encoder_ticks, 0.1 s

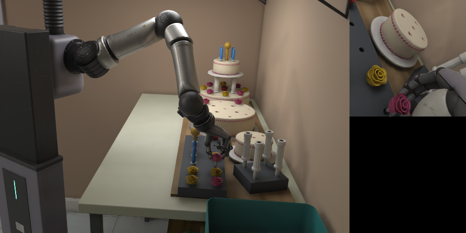R joints 138 48 -84 102 104 -59 -125, 132 -611 77, 0 0 -100, 78 -63 0, 24, tips 13 21 104, 20 58 105, 5 58 105, -8 34 49. Torso joints 774. Base. Camera -799 -1044 547, 80 51 -32, 54 -84 3
3623,2589,1089,3206,3227,1382,630,24,13,21,104,20,58,105,5,58,105,-8,34,49,774,0,0,2048

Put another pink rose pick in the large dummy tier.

3622,2505,1093,3230,3194,1387,689,9,15,36,100,19,50,103,5,49,102,-8,35,48,774,0,0,2048
